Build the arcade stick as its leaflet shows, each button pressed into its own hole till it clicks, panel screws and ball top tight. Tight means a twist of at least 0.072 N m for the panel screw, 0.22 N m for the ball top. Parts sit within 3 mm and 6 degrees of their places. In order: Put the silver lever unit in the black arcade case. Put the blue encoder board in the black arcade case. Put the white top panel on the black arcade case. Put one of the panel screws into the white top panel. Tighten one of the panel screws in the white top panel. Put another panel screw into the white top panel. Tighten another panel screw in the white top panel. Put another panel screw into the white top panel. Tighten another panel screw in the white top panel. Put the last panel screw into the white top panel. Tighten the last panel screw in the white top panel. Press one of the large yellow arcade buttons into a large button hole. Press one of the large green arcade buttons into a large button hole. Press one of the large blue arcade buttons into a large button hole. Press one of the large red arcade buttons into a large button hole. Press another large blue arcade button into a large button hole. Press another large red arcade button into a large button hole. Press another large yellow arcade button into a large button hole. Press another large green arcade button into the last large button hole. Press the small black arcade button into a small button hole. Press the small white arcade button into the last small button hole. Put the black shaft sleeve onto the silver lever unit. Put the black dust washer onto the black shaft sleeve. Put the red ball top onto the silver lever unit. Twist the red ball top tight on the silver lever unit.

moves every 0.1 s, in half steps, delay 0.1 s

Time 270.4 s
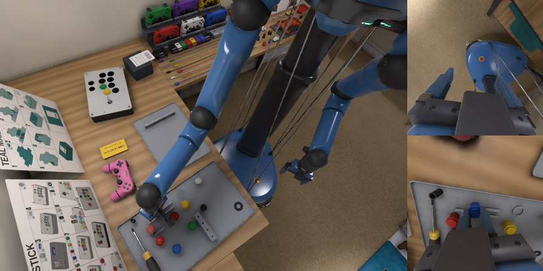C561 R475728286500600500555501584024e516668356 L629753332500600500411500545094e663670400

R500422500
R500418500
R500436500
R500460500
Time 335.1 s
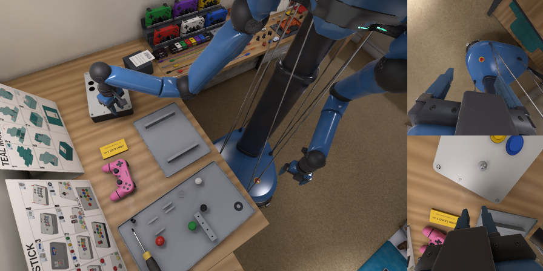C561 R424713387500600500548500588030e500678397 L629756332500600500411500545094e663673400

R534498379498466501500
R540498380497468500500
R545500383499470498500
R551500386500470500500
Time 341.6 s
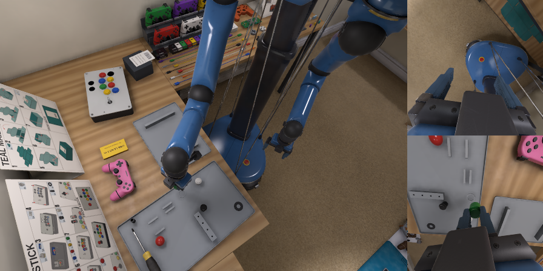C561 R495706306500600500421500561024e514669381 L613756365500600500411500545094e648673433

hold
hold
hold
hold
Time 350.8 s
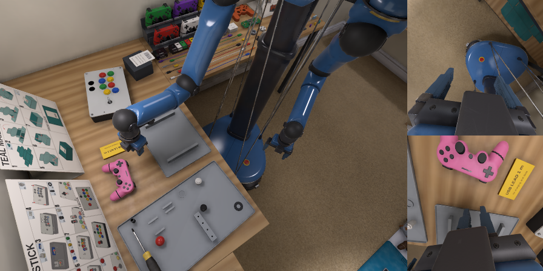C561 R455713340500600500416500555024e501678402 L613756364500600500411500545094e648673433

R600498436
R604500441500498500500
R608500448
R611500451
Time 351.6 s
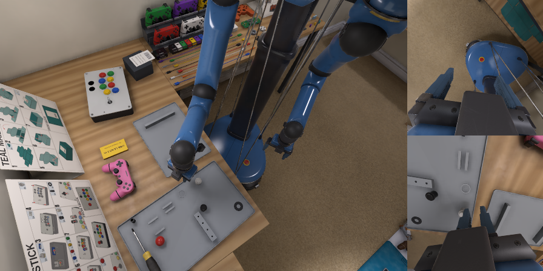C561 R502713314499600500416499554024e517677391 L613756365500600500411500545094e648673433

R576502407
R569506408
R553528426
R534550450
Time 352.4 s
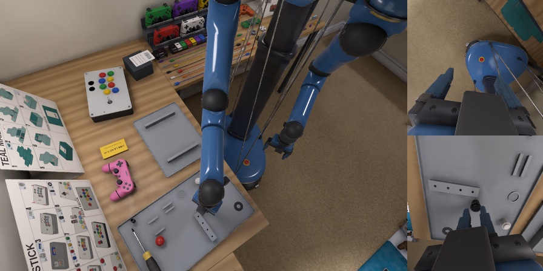C561 R521725290500600500416500554024e525661370 L613756364500600500411500545094e648673433

hold
hold
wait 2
R498498501
R498498501
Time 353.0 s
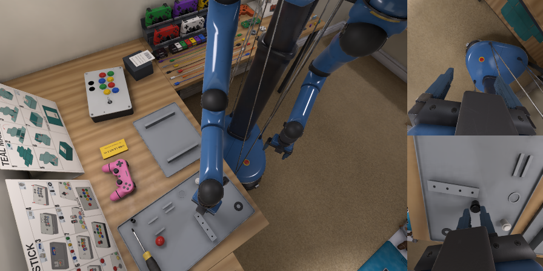C561 R521725290500600500416500554024e525661370 L613756364500600500411500545094e648673433

hold
hold
R500508500
R501518502
R501522502
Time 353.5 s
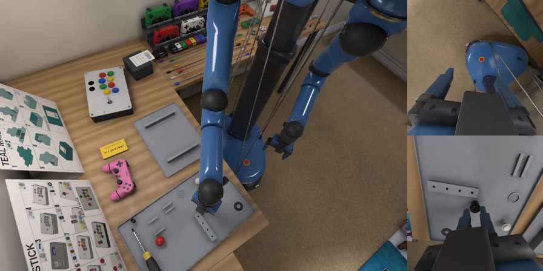C561 R521726290500600500416500554024e525661370 L613756364500600500411500545094e648673433

R500520500
R500510500
R500502500
R500500500498500501486
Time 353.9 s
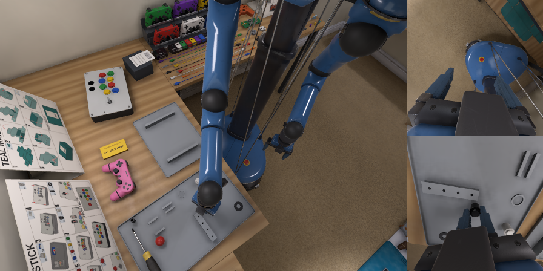C561 R521730290500600500416500554024e525661370 L613756364500600500411500545094e648673433

R500500500
R501500502500500500500
hold
hold
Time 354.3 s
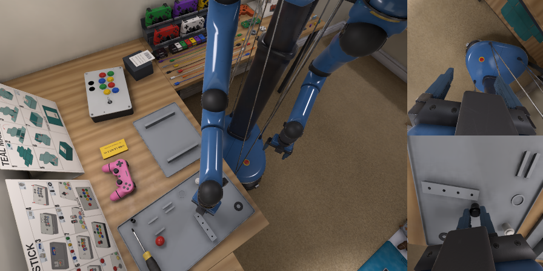C561 R521730290499600499416500554021e525661370 L613756364500600500411500545094e648673433

hold
R500498500
R500490500
R500476500
R498456501
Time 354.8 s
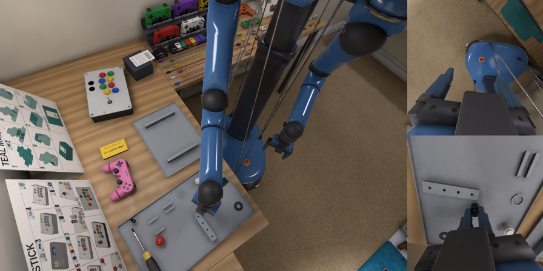C561 R521729290500600499416500554017e525661370 L613756364500600500411500545094e648673433

R498438501
R500424500
R500418500
R500436500
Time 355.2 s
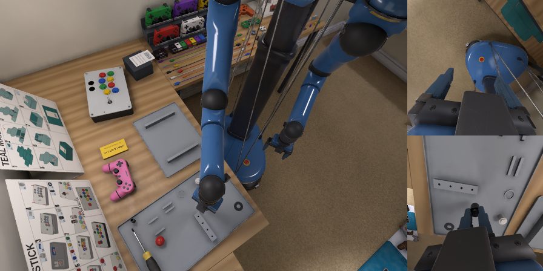C561 R521716290500600499416500554018e525662371 L613756364500600500411500545094e648673433

R500460500
R500480500
hold
hold
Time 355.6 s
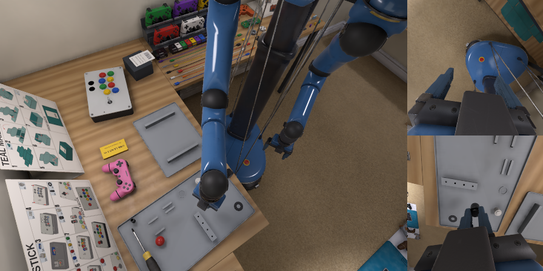C561 R521706290500600499416500554017e525661369 L613756364500600500411500545094e648673433

hold
R488500513
R471500530
R445500552
R422500569
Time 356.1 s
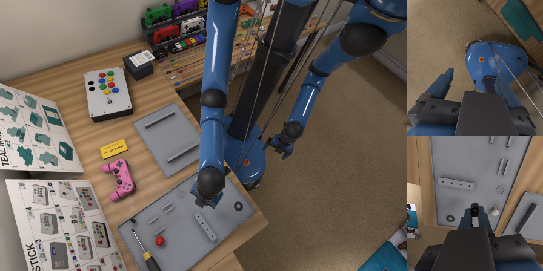C561 R518706293500600499416500554018e524663372 L613756364500600500411500545094e648673433

R402502567
R390500556
R385500547503498500500
R384500543
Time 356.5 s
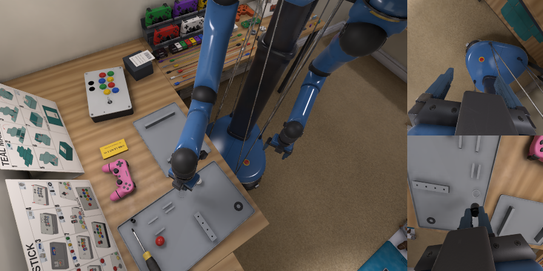C561 R498706307500600499416500554017e515671382 L613756365500600500411500545094e648673433

R384500546
R387500549
R389500555
R391498560
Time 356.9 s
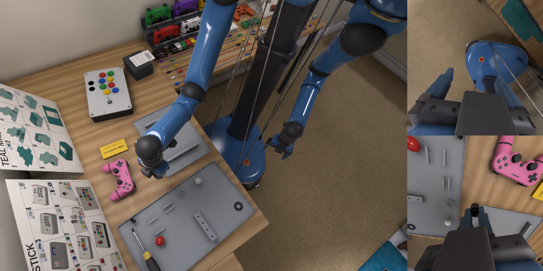C561 R472706317500600500415500553017e505671386 L613756364500600500411500545094e648673433

R394498566
R399500570
R404500576
R408500583
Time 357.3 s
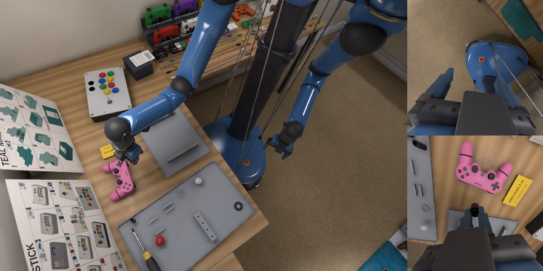C561 R449706332500600500415500553017e495671392 L613756364500600500411500545094e648673433

R412500588
R417498591
R421498596
R426500599
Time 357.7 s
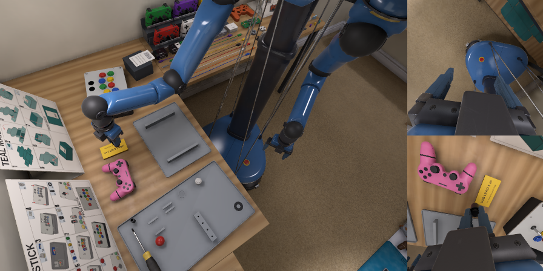C561 R429706351500600500415500553017e487671400 L613756364500600500411500545094e648673433

R432500602
R437500605
R441498610
R447498610
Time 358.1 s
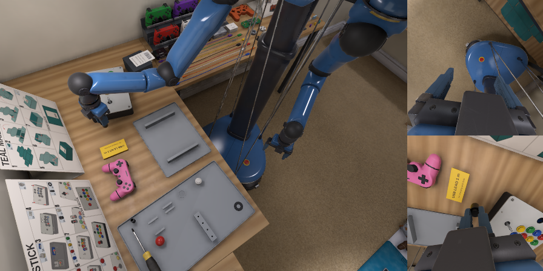C561 R413706373500600500415500553017e481671410 L613756364500600500411500545094e648673433

R452500614
R458500617
R459500616
R454500612500498500500
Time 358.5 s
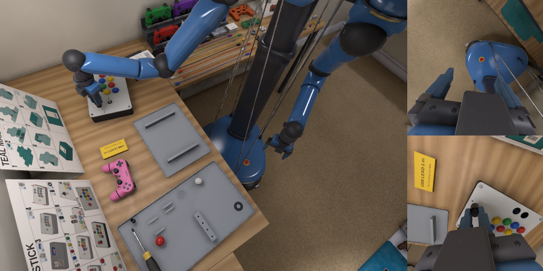C561 R402706399500600500415500553017e476671420 L613756364500600500411500545094e648673433

R442500604
R433504594
R440522569
R460540542
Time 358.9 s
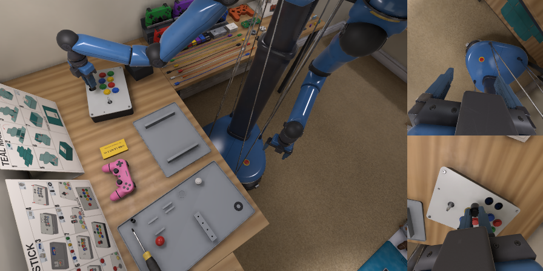C561 R390707422500600499415501553017e467665430 L613756365500600500411500545094e648673433

R480544520
R493538504
R500522497
R502508499
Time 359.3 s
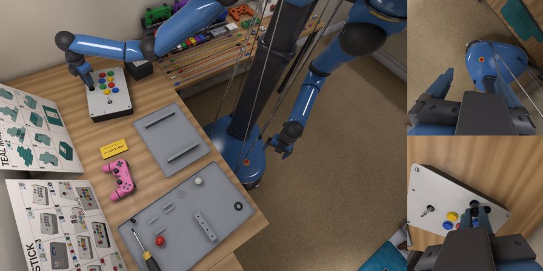C561 R384716428500600500415500553017e464662433 L613756364500600500411500545094e648673433

hold
hold
R500500497
hold
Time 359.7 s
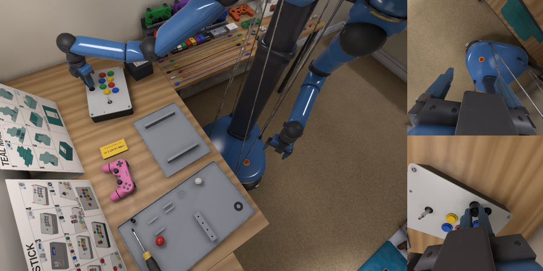C561 R384717428500600500415500553017e464662432 L613756364500600500411500545094e648673433

R500504497
R500510497
R500518500
R500526500
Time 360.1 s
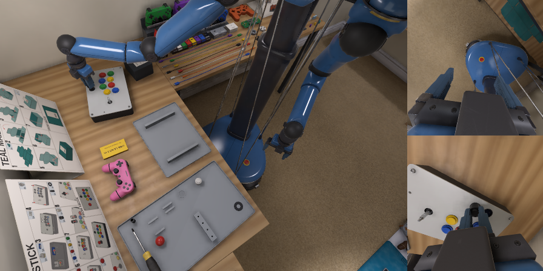C561 R384719428500600500415500553017e464662432 L613756364500600500411500545094e648673433

R500528500
R500524500
R500518500
R500518500
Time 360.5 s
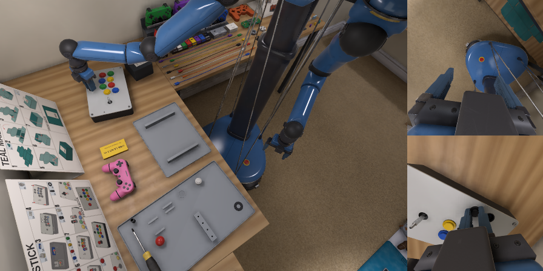C561 R384724428500600500415500553017e464662432 L613756364500600500411500545094e648673433

R500518500
R500516500
R500506500
R500494500
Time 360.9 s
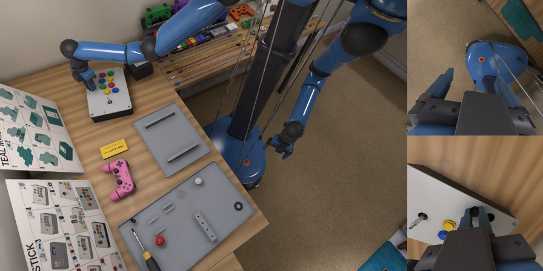C561 R384724428500600500415500553018e464662432 L614756364500600500411500545094e648673433

R500492500
hold
R499490498
hold
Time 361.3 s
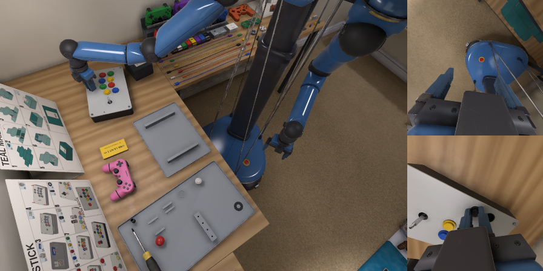C561 R384724428500600500415500553017e464663432 L613756364500600500411500545094e648673433

R499490498500500500510
R500490500501500502507
hold
hold
hold
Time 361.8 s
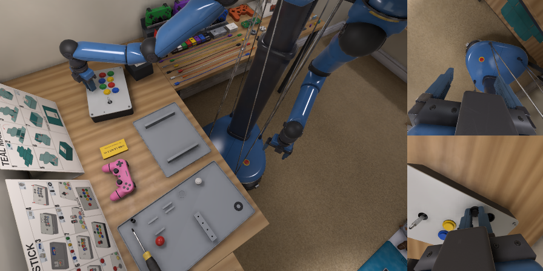C561 R384724428500600501415500553017e464663432 L613756364500600500411500545094e648673433

hold
hold
R504502499
R502502499
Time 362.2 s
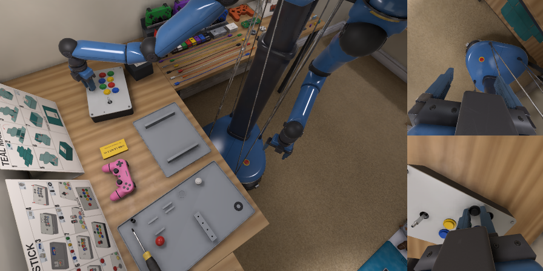C561 R384722428499600500415499553024e464662432 L613756365500600500411500545094e648673433

R500488500
R503470497
R524458482
R547458463
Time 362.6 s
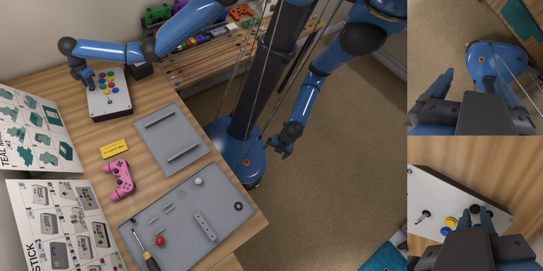C561 R384719427499600500415499553024e464663432 L613756364500600500411500545094e648673433

R569474442
R584492426
R589502419
R585502415
